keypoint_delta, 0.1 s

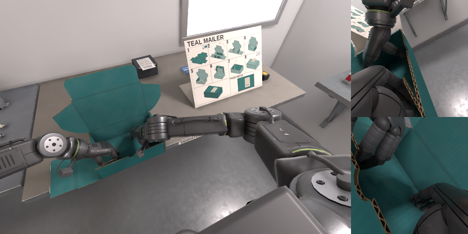R -138 557 342, -3 100 2, -78 -4 62, 81, tips 13 -11 102, 18 89 104, 3 89 105, -11 90 103, -23 88 86. L -225 543 253, 16 98 -13, -81 5 -59, 7, tips 13 -29 104, 17 -49 105, 3 -49 105, -10 -50 102, -23 -52 92. Base. Camera 569, 0 75 66, 100 0 0

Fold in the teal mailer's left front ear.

R500511502497498501510502493t504505501i500500500m499492502r500500500l500500500 L490487498491501506498501512t500500500i500499500m500500500r500500500l499500500 B500500500
